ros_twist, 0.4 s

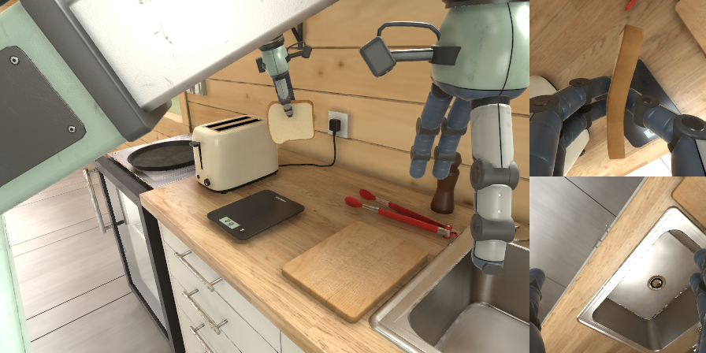R 479 -459 313, 0 0 -100, 77 64 0, 126, tips 0 -75 146, 12 74 147, -12 74 147. L 743 22 281, 27 -3 -96, -65 -75 -16, 6, tips 0 11 145, 12 -12 147, -12 -13 147. Camera 200 -555 451, 57 72 -40, 77 -64 -6

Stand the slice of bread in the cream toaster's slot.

right_twist: {linear: {x: 0.000, y: 0.000, z: 0.000}, angular: {x: 0.00, y: 0.00, z: 0.00}}
right_gripper: {position: 0.126}
right_thumb: {thumb_x: 0.000, thumb_y: 0.000, thumb_z: 0.000}
right_index: {index_x: 0.000, index_y: 0.000, index_z: 0.000}
right_middle: {middle_x: 0.000, middle_y: 0.000, middle_z: 0.000}
left_twist: {linear: {x: 0.030, y: 0.206, z: 0.057}, angular: {x: -0.14, y: -0.03, z: 0.54}}
left_gripper: {position: 0.005}
left_thumb: {thumb_x: 0.000, thumb_y: 0.000, thumb_z: 0.000}
left_index: {index_x: 0.000, index_y: 0.000, index_z: 0.000}
left_middle: {middle_x: 0.000, middle_y: 0.000, middle_z: 0.000}
